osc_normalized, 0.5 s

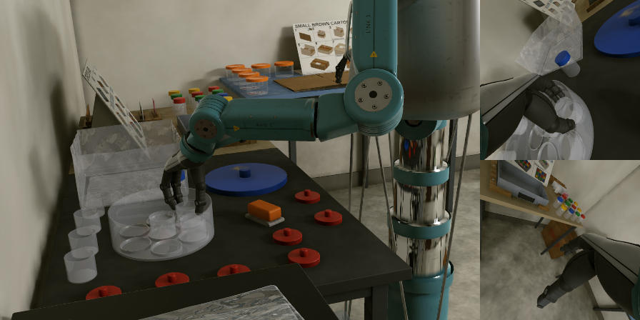R 357 -466 941, 0 0 -100, 100 0 0, 96, tips 15 -12 123, 21 106 124, 4 106 125. L 334 454 848, 0 0 -100, -99 14 0, 49, tips 15 -14 125, 24 -79 126, 7 -78 125. Base. Camera -342 1220 1262, 55 -78 -31, -83 -56 -6

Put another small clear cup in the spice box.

[0.000, 0.000, 0.000, 0.000, 0.000, 0.000, -1.00, 0.000, 0.000, 0.000, 0.000, 0.000, 0.000, 0.000, 0.000, 0.000, 0.135, 0.231, 0.333, 0.103, -0.006, 0.026, -0.29, 0.000, 0.019, 0.000, -0.003, -0.025, 0.000, 0.000, -0.028, 0.000, 0.000, 0.000, 0.000]
